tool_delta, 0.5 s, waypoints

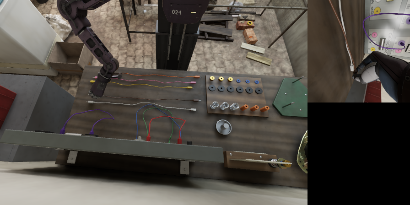R -339 699 321, -73 69 2, -3 0 -100, 1, tips 13 30 105, 13 50 106, 6 37 59, -8 34 52, -18 33 48. Base. Camera 739, -2 93 36, 100 3 0

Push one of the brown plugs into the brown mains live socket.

R494500495500500500499t500504499i500496499m500500499r500500498l500501498
